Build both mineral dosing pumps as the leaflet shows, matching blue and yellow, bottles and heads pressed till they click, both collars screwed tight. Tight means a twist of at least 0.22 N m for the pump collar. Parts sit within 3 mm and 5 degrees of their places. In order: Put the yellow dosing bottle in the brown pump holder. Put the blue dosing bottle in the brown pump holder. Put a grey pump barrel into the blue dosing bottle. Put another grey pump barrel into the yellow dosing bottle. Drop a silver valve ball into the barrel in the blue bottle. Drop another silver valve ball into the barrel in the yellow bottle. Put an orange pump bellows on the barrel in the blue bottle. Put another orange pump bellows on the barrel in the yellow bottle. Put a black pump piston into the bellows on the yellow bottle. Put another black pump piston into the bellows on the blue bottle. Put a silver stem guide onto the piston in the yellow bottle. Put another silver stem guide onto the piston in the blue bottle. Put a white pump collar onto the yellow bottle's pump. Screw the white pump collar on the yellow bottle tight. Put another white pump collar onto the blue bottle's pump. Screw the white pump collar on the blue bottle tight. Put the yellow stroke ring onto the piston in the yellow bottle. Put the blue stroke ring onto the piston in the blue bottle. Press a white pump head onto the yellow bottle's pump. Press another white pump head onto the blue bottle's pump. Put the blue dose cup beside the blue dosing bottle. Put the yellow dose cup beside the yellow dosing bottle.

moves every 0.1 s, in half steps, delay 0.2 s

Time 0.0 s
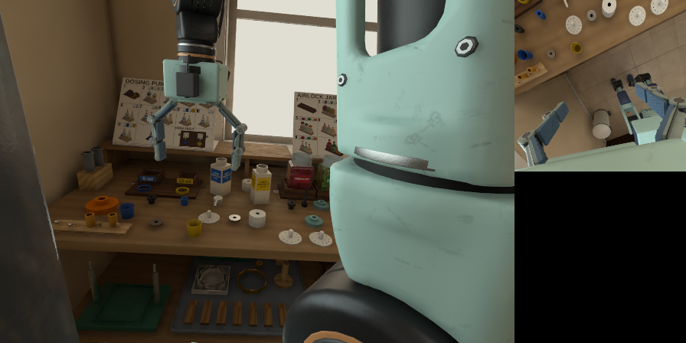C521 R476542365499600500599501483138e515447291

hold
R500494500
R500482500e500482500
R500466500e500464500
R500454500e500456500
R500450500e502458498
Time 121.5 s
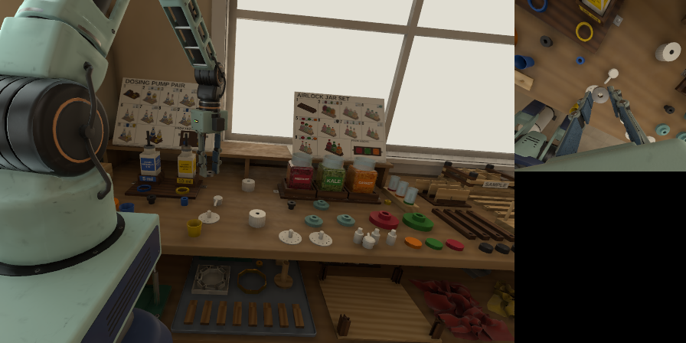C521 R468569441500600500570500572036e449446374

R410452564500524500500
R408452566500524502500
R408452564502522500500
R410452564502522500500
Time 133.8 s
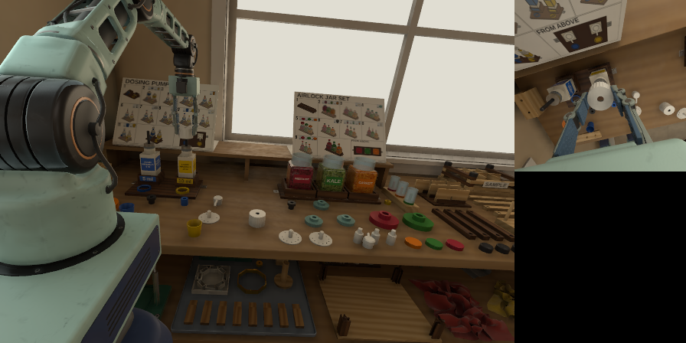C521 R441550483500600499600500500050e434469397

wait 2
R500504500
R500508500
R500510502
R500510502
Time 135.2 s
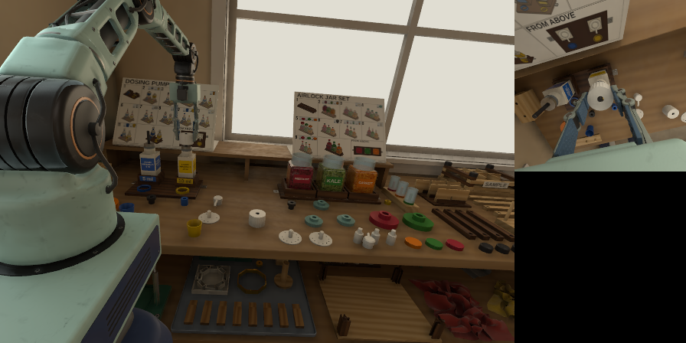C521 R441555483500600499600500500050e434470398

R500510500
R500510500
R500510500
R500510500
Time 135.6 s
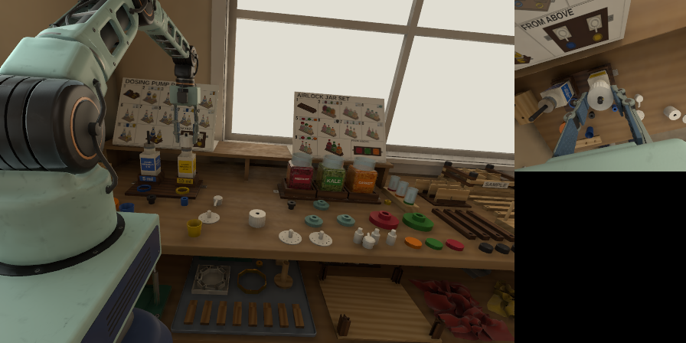C521 R441558483500600500600500500050e434471398

R500510500
R500510500
R500510500
R500510500
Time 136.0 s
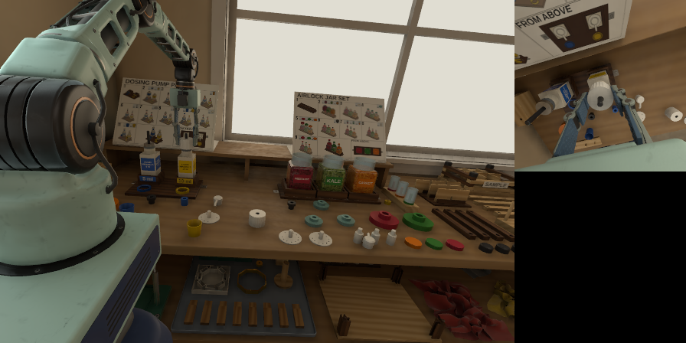C521 R441560483500600499600500500050e434471398

R500510500
R500510500
R500510500
R500510500
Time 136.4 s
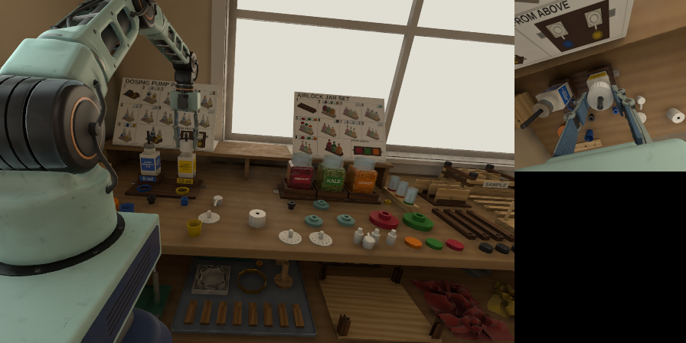C521 R441562483500600499600500500050e434472399

R500510500
R498508498
R498510500
R500500500
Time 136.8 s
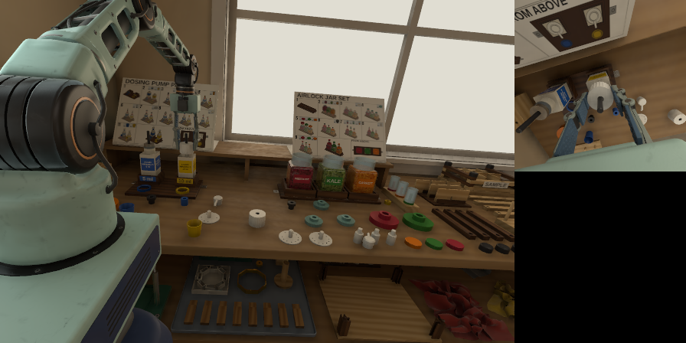C521 R441564483500600500600500500050e434473399

hold
hold
hold
hold
hold
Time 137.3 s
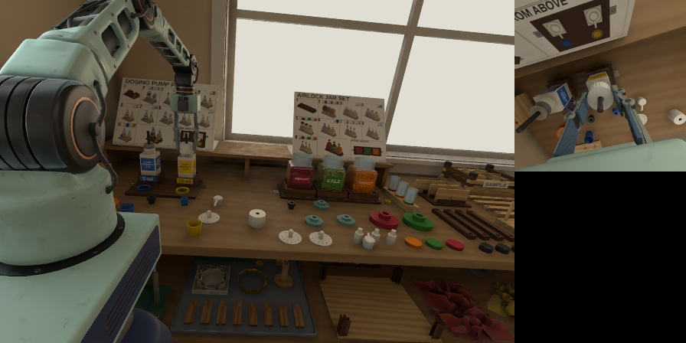C521 R441564483500600500600500500050e434473399

R500500498500532500500
R500502498500564500500
R500502498500586498500
R498502498502600498500
R498502498502604498500
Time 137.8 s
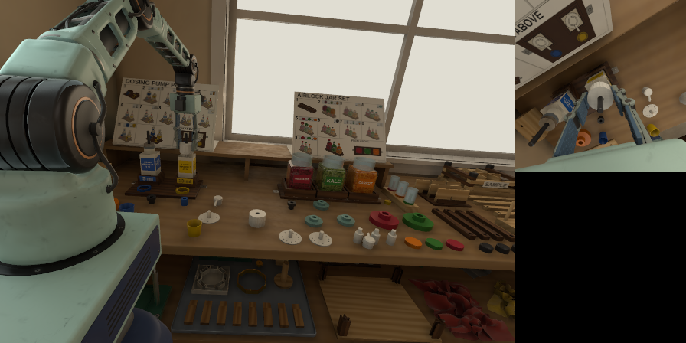C521 R441564483500600500595500469050e433473399

R498502500500604498500
R498502500500606500500
R498502500500606498500
R498502500500604498500
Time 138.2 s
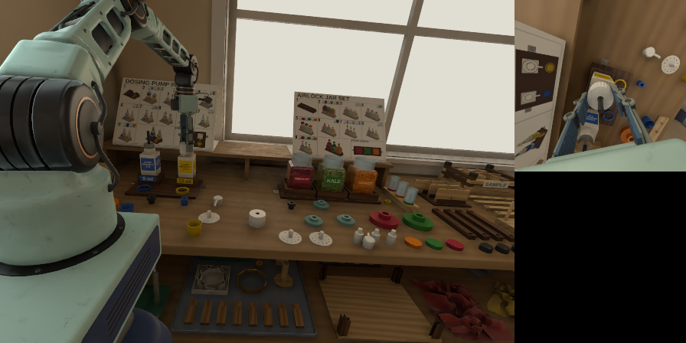C521 R441564483499600500544500410050e429474399

R498502500500606498500
R498502500500606498500
R498502500500604498500
R498502500500606498500e474514501
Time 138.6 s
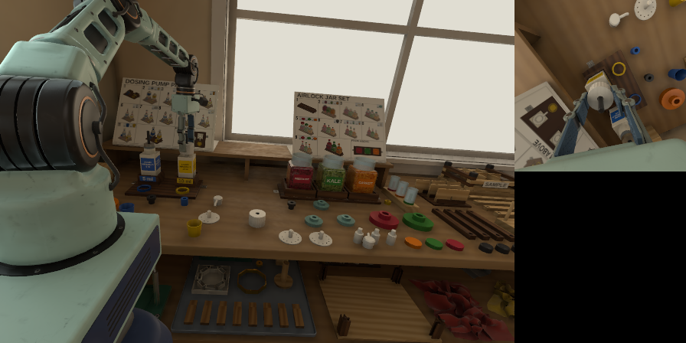C521 R441564483499600500465500406050e425476399

R498502500500604498500
R498502502500598498500
R498502502500582498500
R500502502500548498500
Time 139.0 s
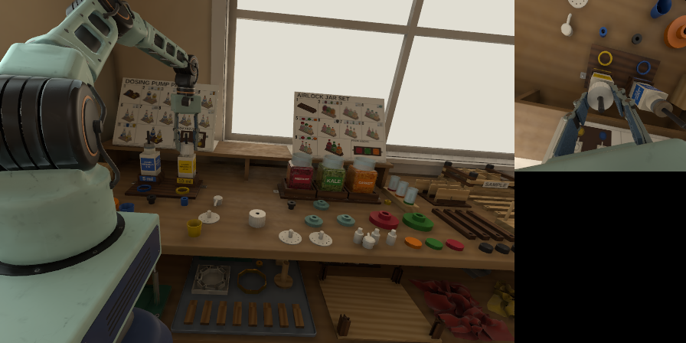C521 R441564483499600500409499460050e421478400

R500500502500516498500
hold
hold
R500502502500498498512
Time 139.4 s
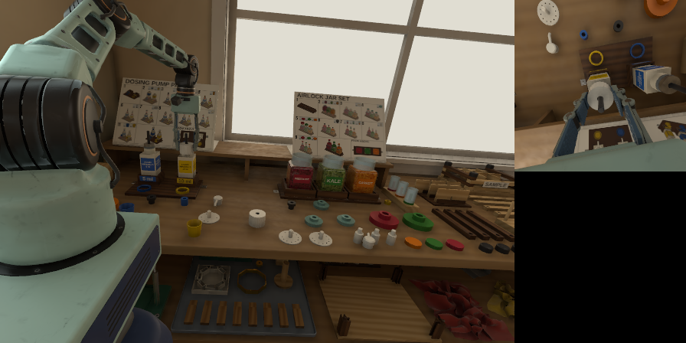C521 R441565483499600500401499490050e419479400

hold
hold
R500500500
R500498498500494498500
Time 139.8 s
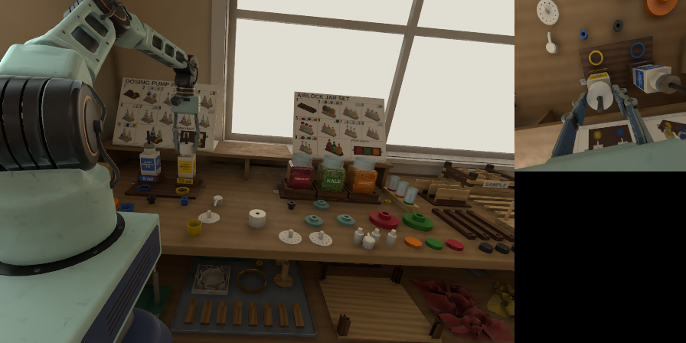C521 R441565483499600500401499489061e419479400

R500500500500468498500
R500500500500438500500
R502500500500416502500
R502500500500402502500
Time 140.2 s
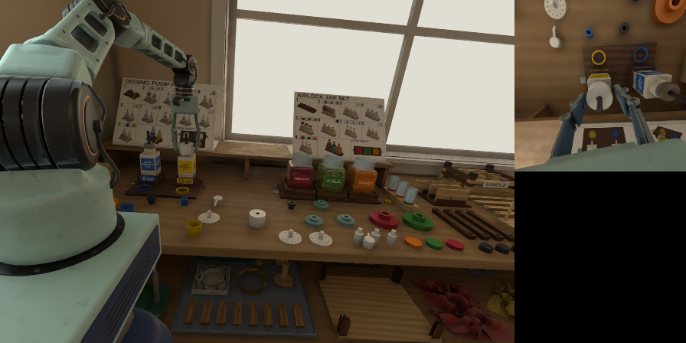C521 R441565483500600500404500472062e419479400

R502498500500396500500
R500500500498396500500
R500500500498394500500
R500500502500394502500e512494499
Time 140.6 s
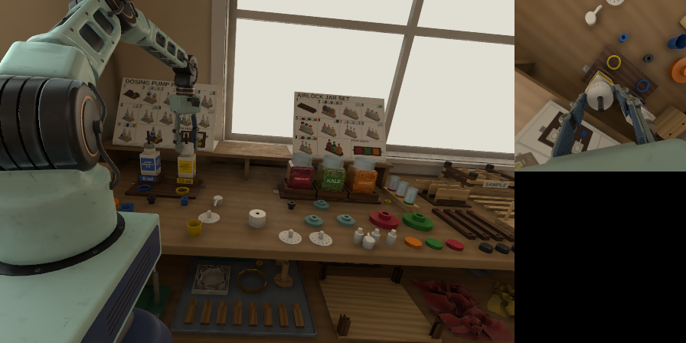C521 R441565483500600500448500415062e423476399

R500500500500396502500
R500500498500394500500
R500500500498394500500
R500500500498396500500
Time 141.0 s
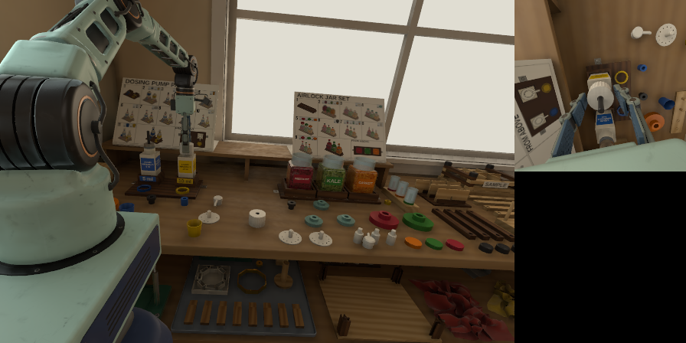C521 R441565483500600500526500404062e426475399

R500500502500396502500
R500498500500398502500
R500500498498396500500
R500502500498396500500
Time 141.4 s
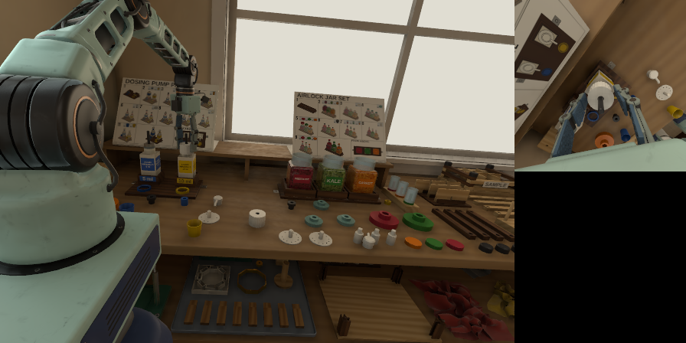C521 R441565483500600500588500453062e431473399

R500500502500396502500
R500498500500396502500
R500500498500394500500
R500500500498396500500
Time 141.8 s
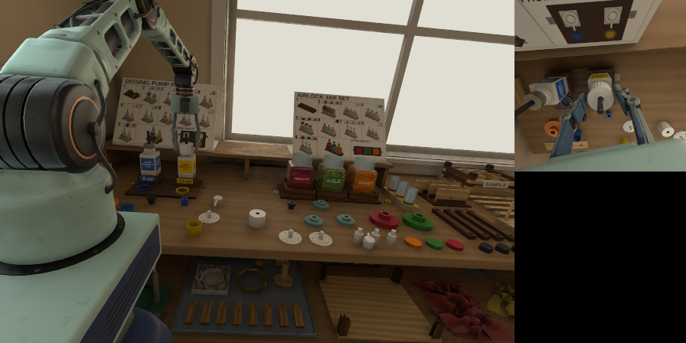C521 R441565483500600500595500530062e435472399

R500500502498396500500
R500500502500394502500
R500500500500396502500
R500500498500396500500e514498500
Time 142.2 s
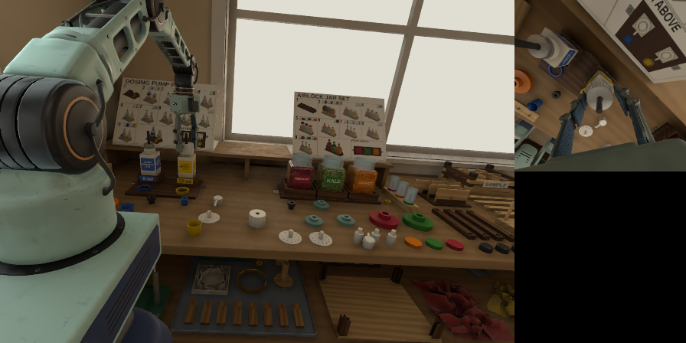C521 R441565483500600500544500590062e440472399

R500502500500396500500
R498500500500394500500
R502500500498396500500
R500500500498396502500
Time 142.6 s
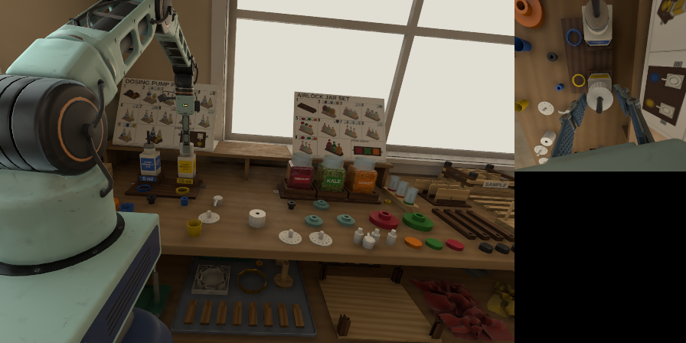C521 R441565483500600500466500594062e444471399

R500500502500404502500
R500500500500418500500
R498500498500452500500
R500500500
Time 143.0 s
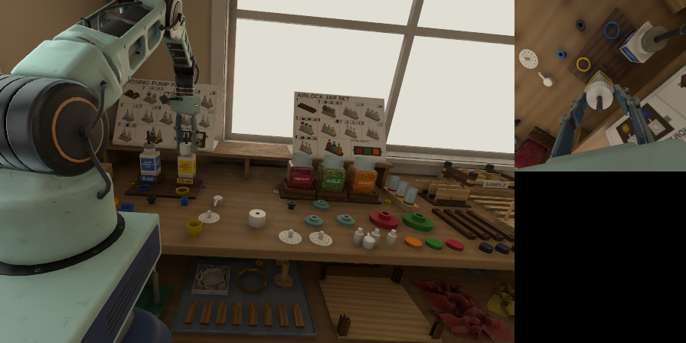C521 R441565483500600500411500545062e449472399

R502500500500498500500
R500500500
R500500500500500500460
R500500500500500500460
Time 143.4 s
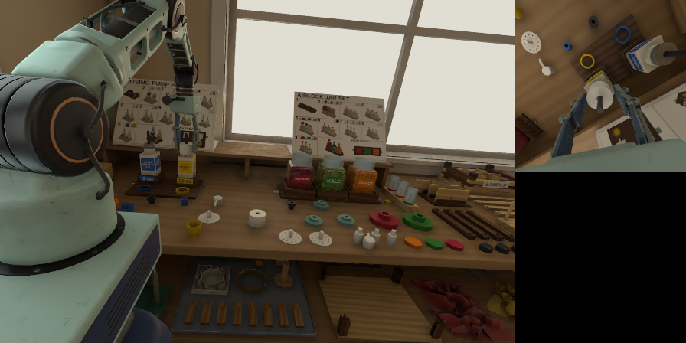C521 R441565483500600500405500532062e450472399

R500500500500502500460
R500500500500502500460
R498500500500500500490
R498500500500500500490
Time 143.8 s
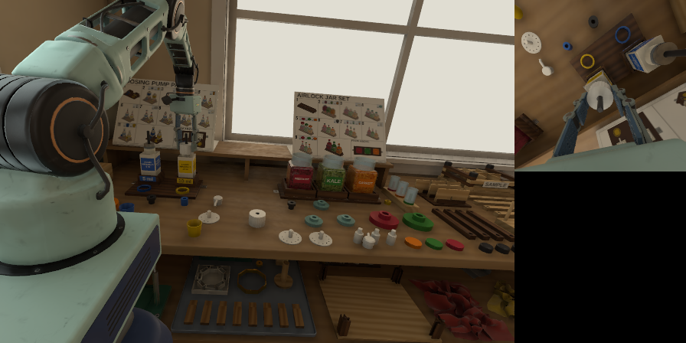C521 R441565483500600500405500533050e450472399

R498500500500504500490
R500500500500530500500
R500500500500558500500
R498500500502580500500
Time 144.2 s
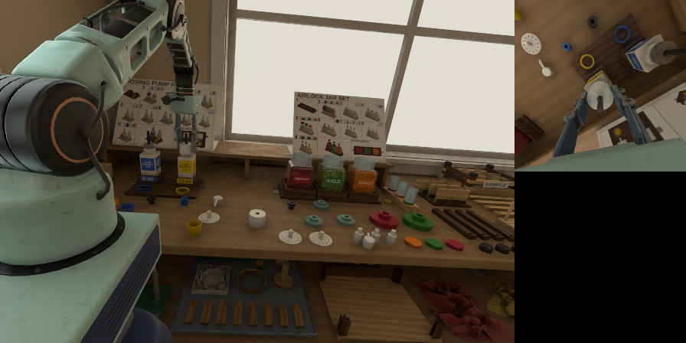C521 R441565483500600500407500537050e450472399

R498500500502594500500
R498500500500600500500
R498500500500602500500
R498500500502602498500
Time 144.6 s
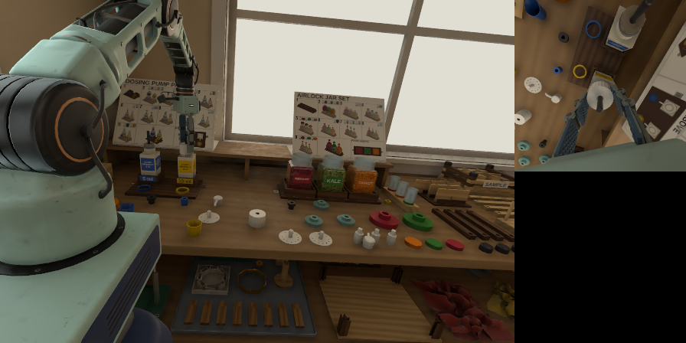C521 R441565483500600500447500585050e447472399

R498500500502600498500
R498500502500600498500
R498500502502600498500e472500501
R498500500502600498500
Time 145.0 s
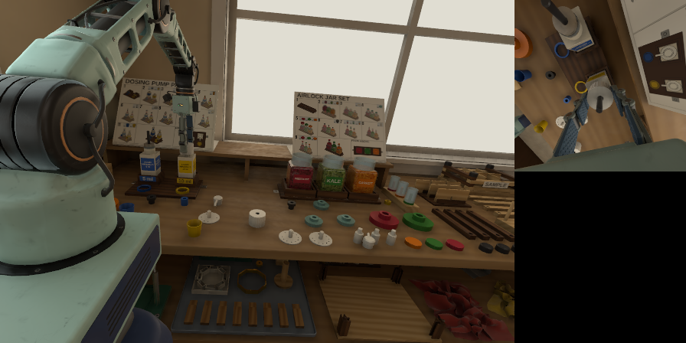C521 R441565483500600500522500598050e443472399

R498500502502602498500
R498500502502600498500
R500500502502600498500
R500500502502600496500
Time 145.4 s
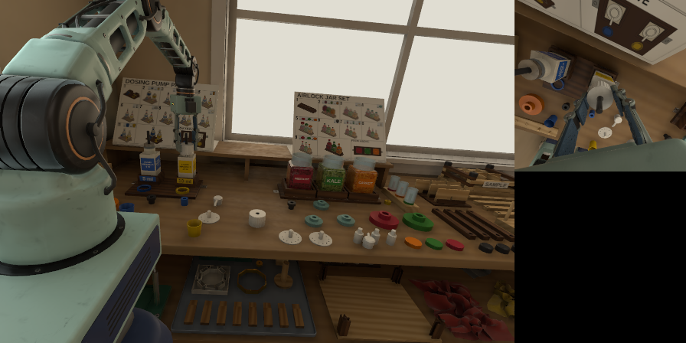C521 R441565483499600499584501554050e438472399

R500500502500602496500
R500500502500600496500
R500500502500600496500
R500500502500600496500
